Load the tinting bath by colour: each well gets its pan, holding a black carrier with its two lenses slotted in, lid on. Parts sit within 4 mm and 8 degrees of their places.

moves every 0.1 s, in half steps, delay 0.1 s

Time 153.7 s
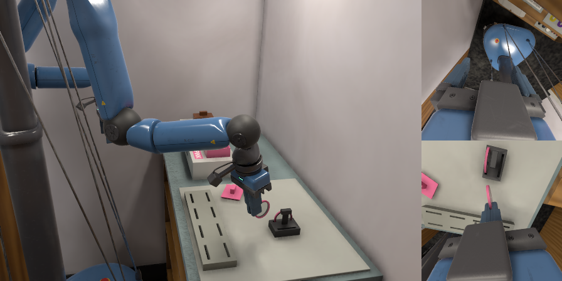C523 R530629445520597511549500413003e444583468 L401639580500600500543500410094e328564551

R554514508502548496500
R540532508502526496500
R524536505501512498500
R514526502
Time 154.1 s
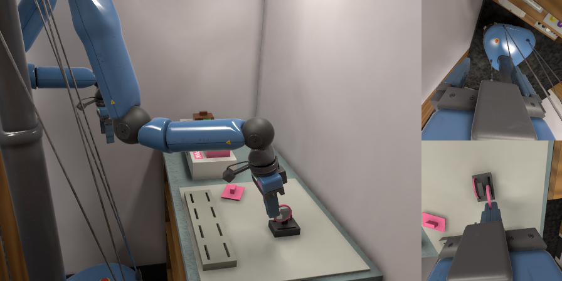C523 R541634447525597506520500402003e450582468 L401639580500600500543500410094e328564551

R506514501
hold
hold
hold
hold
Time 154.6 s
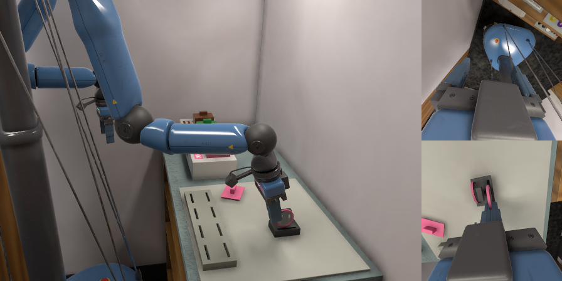C523 R542636447525597505519500402003e451581468 L401639580500600500543500410094e328564551

R500502500
R502504501498498499500
R504506502
R504510502
R504510500
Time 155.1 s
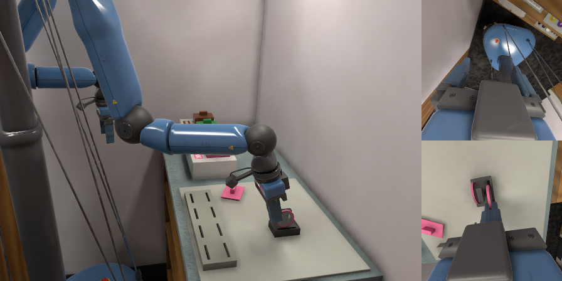C523 R543637447526597505520500402003e451581468 L401639580500600500543500410094e328564551

R504510500
R504510502
R504510502
R504508500
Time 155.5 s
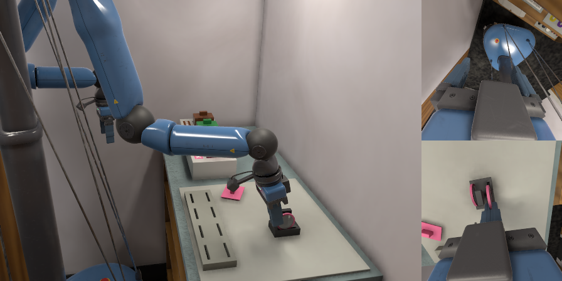C523 R543640448525597505520500402003e452581468 L401639580500600500543500410094e328564551

R504508500
R504510502
R504510502
R504508502
